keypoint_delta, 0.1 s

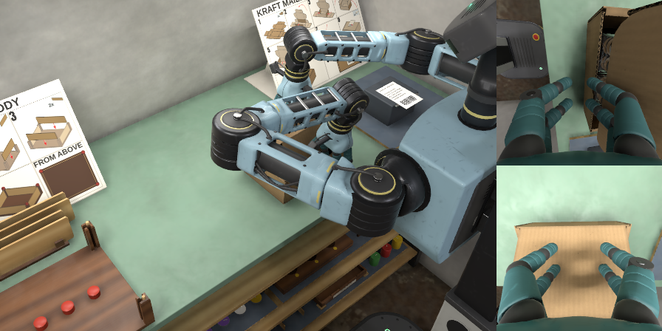R 112 862 1096, -3 100 4, 77 0 64, 59, tips 19 -38 131, 19 38 131, -19 39 131, -19 -38 131. L 194 903 968, -11 99 12, -64 -16 75, 20, tips 19 18 131, 19 -18 131, -19 -18 131, -19 18 131. Base. Camera 1808, 0 69 73, 100 0 0

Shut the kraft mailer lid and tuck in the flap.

R502502500496500497503500503t500500500i500500500m500501500r500499500 L492504509510506490517500482t500501500i500500500m500500500r500501500 B500500500
